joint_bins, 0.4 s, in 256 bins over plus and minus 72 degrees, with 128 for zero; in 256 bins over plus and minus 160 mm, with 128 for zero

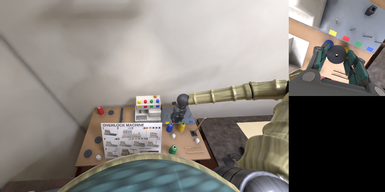R joints 106 68 40 122 75 58 -120, 538 -383 154, 0 0 -100, -6 -100 0, 55. Torso joints 831. Base. Head -13 46. Camera 129 -19 921, 68 -16 -72, -22 -97 0

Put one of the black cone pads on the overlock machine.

120 112 134 110 137 122 134 102 127 128 128 128 128 128
